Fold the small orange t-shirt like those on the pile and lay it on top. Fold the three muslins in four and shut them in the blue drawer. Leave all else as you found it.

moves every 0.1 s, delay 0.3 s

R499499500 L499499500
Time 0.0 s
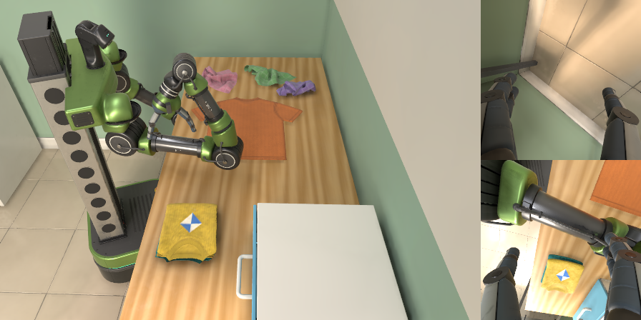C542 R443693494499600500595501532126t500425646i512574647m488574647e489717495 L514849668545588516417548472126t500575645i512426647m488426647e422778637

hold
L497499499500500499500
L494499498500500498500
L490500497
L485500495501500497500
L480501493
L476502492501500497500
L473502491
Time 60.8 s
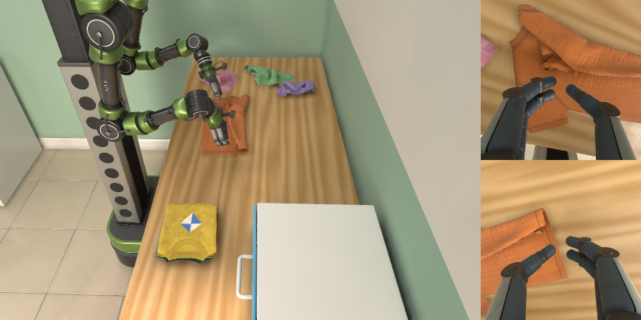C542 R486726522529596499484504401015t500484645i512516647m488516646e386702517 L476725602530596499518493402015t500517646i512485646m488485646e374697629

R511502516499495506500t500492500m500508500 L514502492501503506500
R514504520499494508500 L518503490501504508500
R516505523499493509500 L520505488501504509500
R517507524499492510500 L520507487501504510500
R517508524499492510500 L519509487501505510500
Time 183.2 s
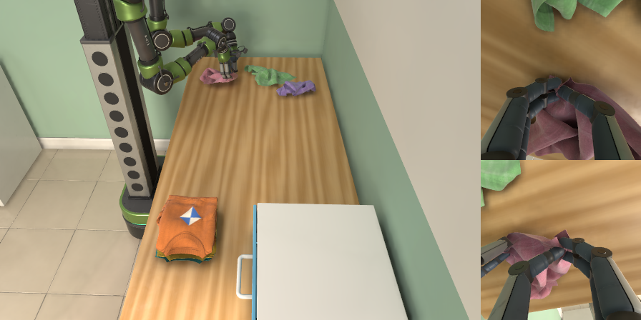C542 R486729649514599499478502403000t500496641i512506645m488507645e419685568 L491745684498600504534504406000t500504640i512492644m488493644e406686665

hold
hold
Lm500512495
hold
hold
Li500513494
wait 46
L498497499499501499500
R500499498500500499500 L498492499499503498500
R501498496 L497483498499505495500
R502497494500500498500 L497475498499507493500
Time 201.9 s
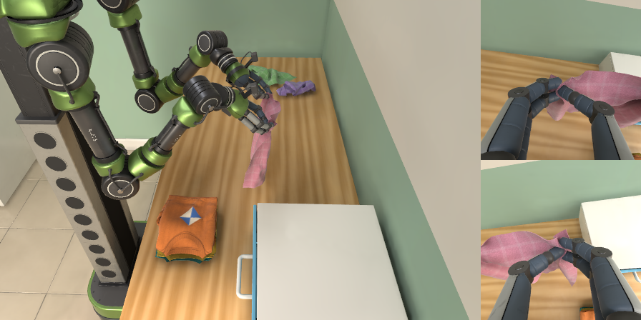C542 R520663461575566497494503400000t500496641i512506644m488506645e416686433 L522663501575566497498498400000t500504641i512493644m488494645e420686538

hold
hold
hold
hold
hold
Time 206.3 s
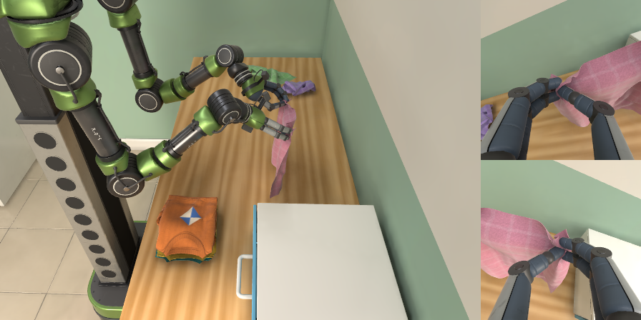C542 R536677469587550497517465408000t500496641i512505644m488506645e418685434 L537677511587550497476536410000t500504641i512493644m488494645e419686540

hold
hold
hold
hold
hold
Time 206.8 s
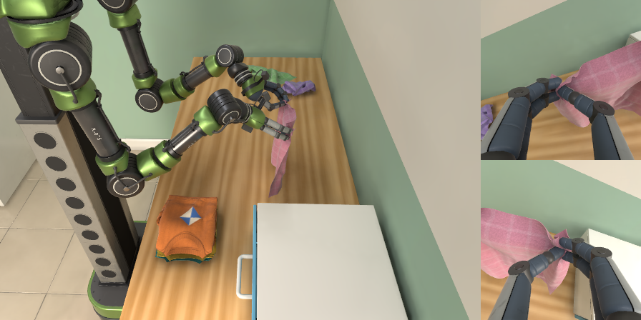C542 R536677469587550497517465408000t500496641i512505644m488506645e418685434 L537677511587550497476536410000t500504641i512493644m488494645e419686540

hold
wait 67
R498502499 L499502500
R497505499 L498505500
R495511499 L495511501
R492516499 L492516501
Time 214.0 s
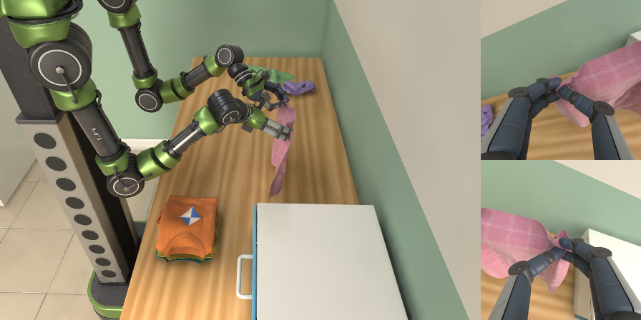C542 R536677469587550497517465408000t500496641i512505644m488506645e418685434 L537677511587550497476536410000t500504641i512493644m488494645e419686540

R489520500 L488520501
R485523500 L485522501
R481522500 L481522502
R477521499 L477520502
R475518499 L474518502
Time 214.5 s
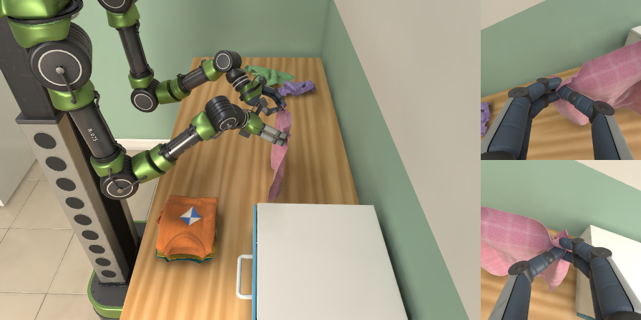C542 R533683468586550497517465408000t500496641i512505644m488506645e414686433 L535683511587550497476536410000t500504641i512493644m488494645e415686541

R474517500 L473517501
R473516500 L474517501
R474517501 L474518501
R474518500 L475518501
R475519500 L475518501
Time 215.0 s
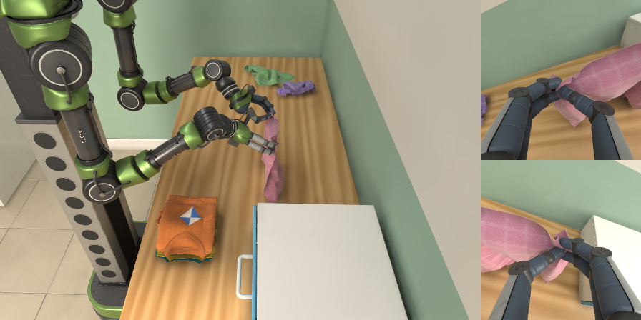C542 R524691468587550497517465408000t500496641i512505644m488506645e403686430 L526691512587550497476536410000t500504641i512493644m488494645e402686542

R475519501 L475518501
R475519501 L475519501
R475519501 L475519501
R475519500 L475519501
R476519500 L475519501
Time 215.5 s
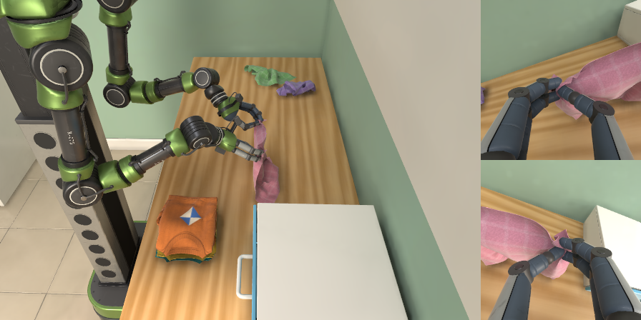C542 R514699469587550497517465408000t500496641i512505644m488506645e391685425 L515699513587550497476536410000t500504641i512493644m488494645e389684545

R476519500 L475520501
R476520501 L476520501t500487493
R476520501 L476520501
R475520501 L476519501
R476519500 L476519501
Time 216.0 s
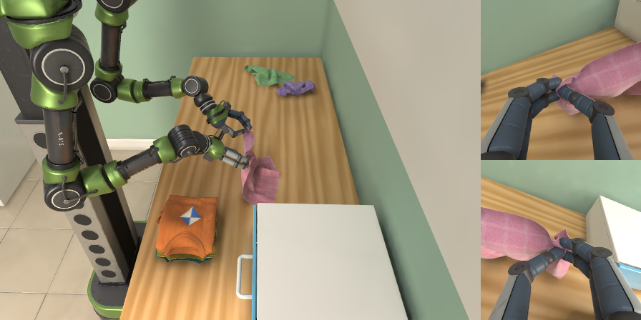C542 R504707469587550497517465408000t500496641i512505644m488506645e381682420 L505707513587550497477536410000t500504641i512493644m488494645e378680548

R478518500 L478518501
R480516500 L480516501
R485512501 L485512500
R489509501 L489508500
L494505500
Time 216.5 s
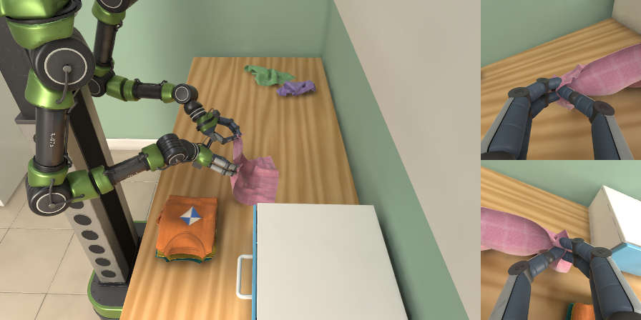C542 R494715469587550497517464408000t500496641i512505644m488506645e374679413 L496715513587550497476536410000t500504641i512493644m488494645e369676551

hold
hold
hold
hold
hold
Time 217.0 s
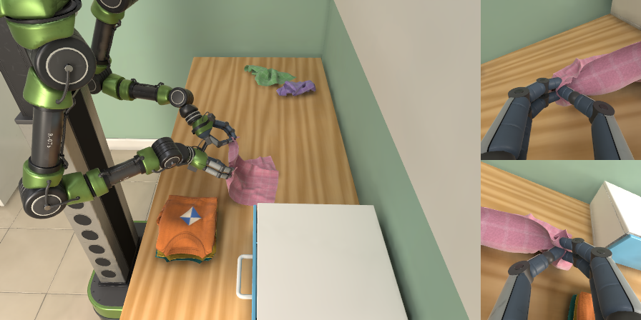C542 R491718470587550497517465408000t500496641i512505644m488506645e372677410 L492718513587550497476536410000t500504641i512493644m488494645e365674553

hold
R501500500 L501500500
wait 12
R502499499500500501500 L503498500499500502500
R505497499501501503500 L506497500499499503500
R512495499502501506500 L513495499498499506500
R518494498503502509500 L518494498498498510500
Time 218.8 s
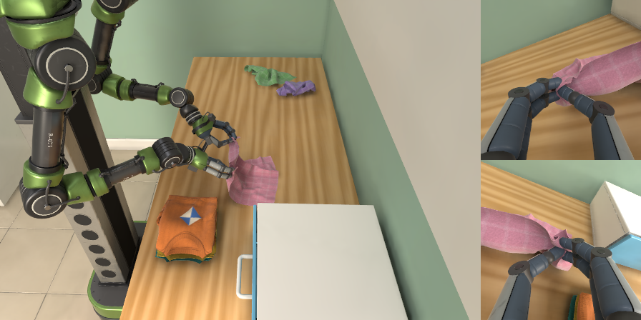C542 R491718470587550497517465408000t500496641i512505644m488506645e373678410 L492718513587550497476536410000t500504641i512493644m488494645e366674553

R524494498504503513500 L523494497497498513500
R527495498505503515500 L526495497496497515500
R527498498505504516500 L527498497496496516500
R526501498505505516500 L526501497496495517500
R524504498505505516500 L524504497496495517500
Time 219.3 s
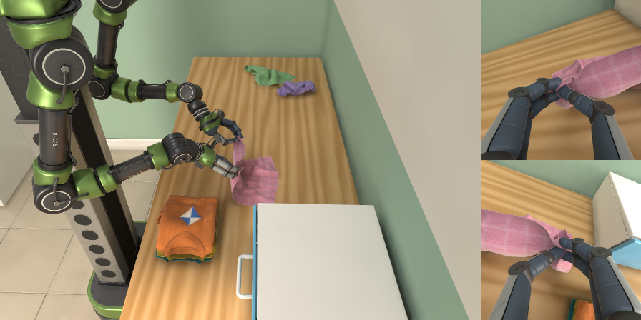C542 R497716469580560497518470406000t500496641i512505644m488506645e377680416 L499716512580560497474530408000t500504641i512493644m488494645e373678550

R523507498505505516500 L523507497496495517500
R521510499505505516500 L521510497496495517500
R521511499505506516500 L521511498496494516500
R520512499505506516500 L519512498497494516500
R519512498504506516500m500487494 L519512497497494516500
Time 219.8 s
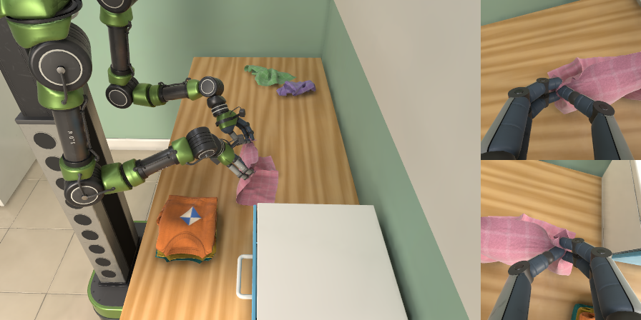C542 R507718468564577497518482403000t500496641i512506645m488506645e392685426 L509718511564577498475518405000t500504641i512493644m488494644e392684545

R518513498504506516500 L518513497497494516500
R517514498503506517500 L517514497498494516500
R516516499503507517500 L516516497498493517500
R515516499503507516500 L515516497498493517500
R513517499503507516500m500487494 L513517498498493516500
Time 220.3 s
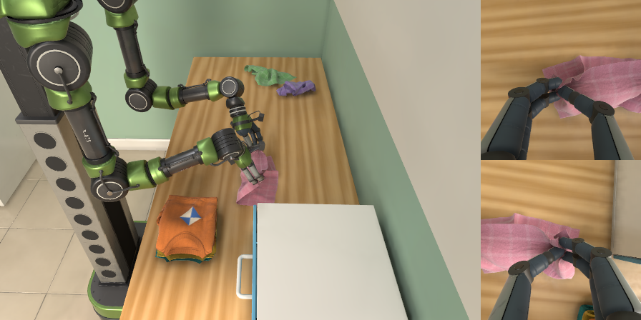C542 R515724468545590498512492401000t500496641i512506645m488506645e408686431 L517724510544590499480508402000t500504641i512493644m488494644e410686541

R511517499503506516500 L511517498498494516500
R509518500502506516500 L509518499499494516500
R508518500501506516500 L508518499499494516500
R507517500501505515500 L506517499500495515500
R505515500501505513500 L505515499500495513500
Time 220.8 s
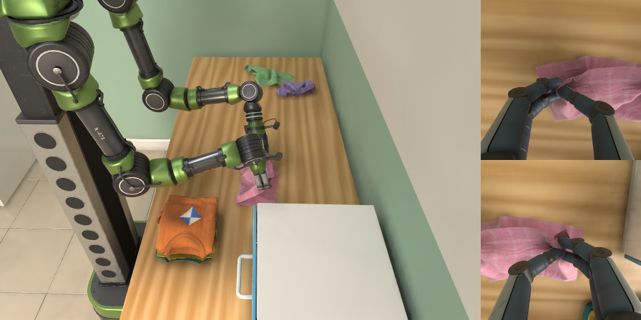C542 R521732467522598499504498400000t500496641i512506645m488506645e423684434 L523732509522598499489502401000t500504641i512493644m488494644e426685539

R503512500501504510500 L503511500500496510500i500513494
R501508500501503507500 L501508500500497507500
hold
R499501500
hold
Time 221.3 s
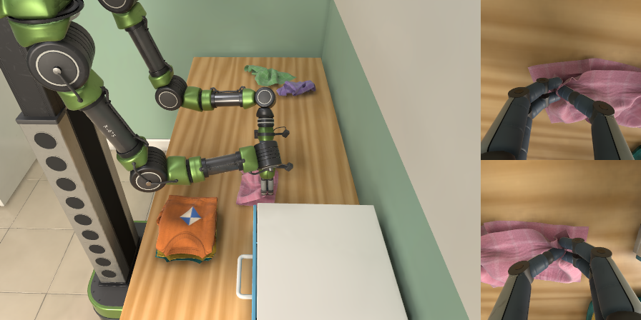C542 R523739467502600500497500400000t500496641i512506645m488506645e435681436 L525739509502600500496500400000t500504641i512493645m488494644e438682538

hold
hold
hold
hold
hold
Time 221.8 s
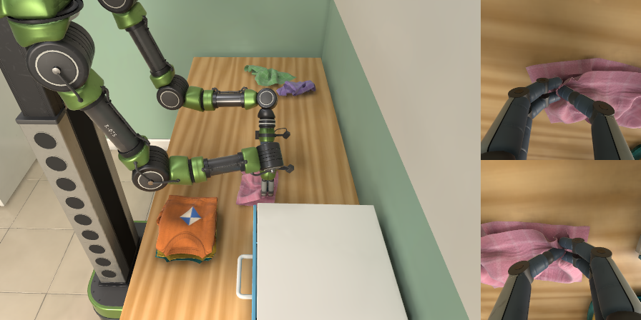C542 R523740467500600500496500400000t500496641i512506645m488506645e437681436 L525739509500600500496500400000t500504641i512493645m488494644e439682537

hold
R499502500499500500500 L500502500501500500500
R499505500498500500500 L501505500
R499508501497500500500 L502508500502500500500
R499509501497500500500 L502509500503500500500
R499509501497500500500 L502509500503500500500
R499507500 L501508500503500500500t500487494
R499505499498500500500t500505497i500495497m500495497 L500505501t500496498i500505497m500503498
